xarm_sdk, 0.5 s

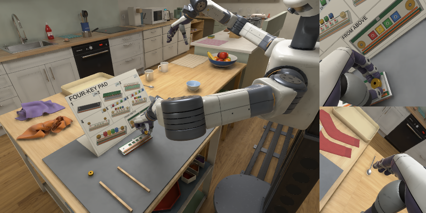R 615 -107 402, 0 0 -100, 100 0 0, 96, tips 15 -12 123, 21 106 124, 4 106 125, -13 107 122, -28 104 102. L 561 291 48, 0 1 -100, -100 9 0, 14, tips 16 -30 124, 24 -60 125, 6 -59 125, -10 -42 58, -21 -41 53. Base. Camera 99 828 633, 49 -70 -53, -83 -56 -3
right.set_servo_cartesian([615.0, -107.2, 401.7, 180.0, 0.0, 90.0])
right.set_gripper_position(850)
right.move_thumb(15.0, -12.0, 123.1)
right.move_index(21.1, 105.6, 124.2)
right.move_middle(3.9, 106.3, 125.3)
right.move_ring(-12.5, 106.7, 121.6)
right.move_little(-28.2, 104.4, 102.2)
left.set_servo_cartesian([560.6, 291.2, 48.1, 179.9, 0.5, -95.3])
left.set_gripper_position(127)
left.move_thumb(15.9, -30.1, 124.3)
left.move_index(23.8, -59.5, 125.4)
left.move_middle(6.3, -59.3, 125.4)
left.move_ring(-10.0, -42.3, 57.8)
left.move_little(-21.3, -41.0, 52.5)
base.move(0.0, 0.0, 0.0)

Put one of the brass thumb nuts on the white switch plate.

right.set_servo_cartesian([615.5, -107.9, 401.6, 180.0, 0.0, 90.0])
left.set_servo_cartesian([561.3, 291.2, 51.6, 180.1, 0.0, -116.2])
left.set_gripper_position(108)
left.move_thumb(14.9, -31.1, 124.3)
left.move_index(23.6, -58.1, 125.1)
left.move_middle(5.9, -57.9, 124.9)
left.move_ring(-9.9, -40.5, 62.8)
left.move_little(-21.3, -39.8, 56.0)
base.move(0.0, -0.1, 0.0)
